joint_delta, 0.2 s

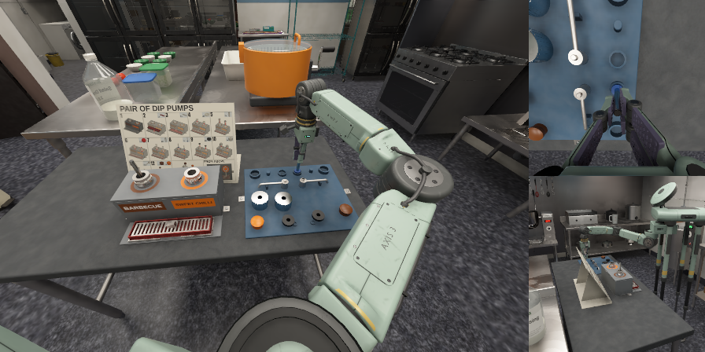R joints 32 99 -84 77 -83 98 -68, 820 66 890, 0 0 -100, 92 39 0, 9. Torso joints 601. Base. Camera 235 25 1335, 69 22 -69, 30 -95 0

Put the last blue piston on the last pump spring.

R499504503498503504500491
